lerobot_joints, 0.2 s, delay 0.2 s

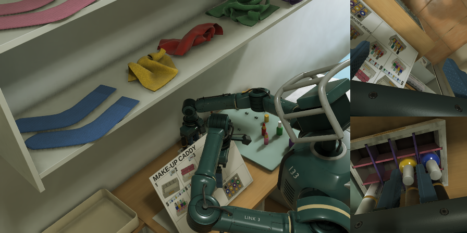R joints 70 49 -76 56 80 -82 37, 552 -439 75, 0 0 -100, 51 86 0, 23. L joints 101 9 -76 100 -76 104 -86, 351 -32 330, 0 0 -100, 0 100 0, 110. Torso joints 404. Base. Camera 156 968 1362, 25 -75 -61, -97 -23 -12
{"right_j1.pos": 70.1, "right_j2.pos": 49.3, "right_j3.pos": -76.2, "right_j4.pos": 56.4, "right_j5.pos": 80.0, "right_j6.pos": -81.9, "right_j7.pos": 36.9, "right_grip.pos": 21, "left_j1.pos": 100.9, "left_j2.pos": 9.0, "left_j3.pos": -75.6, "left_j4.pos": 100.2, "left_j5.pos": -76.1, "left_j6.pos": 103.6, "left_j7.pos": -85.8, "left_grip.pos": 100, "t1.pos": 404.1, "forward.pos": 0.0, "left.pos": 0.0, "turn_left.pos": 0.0}

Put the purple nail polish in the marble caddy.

{"right_j1.pos": 73.2, "right_j2.pos": 52.3, "right_j3.pos": -75.7, "right_j4.pos": 60.7, "right_j5.pos": 80.6, "right_j6.pos": -85.9, "right_j7.pos": 38.1, "right_grip.pos": 21, "left_j1.pos": 101.0, "left_j2.pos": 9.0, "left_j3.pos": -75.5, "left_j4.pos": 100.1, "left_j5.pos": -76.1, "left_j6.pos": 103.7, "left_j7.pos": -85.8, "left_grip.pos": 100, "t1.pos": 403.6, "forward.pos": -0.1, "left.pos": -0.1, "turn_left.pos": 0.0}
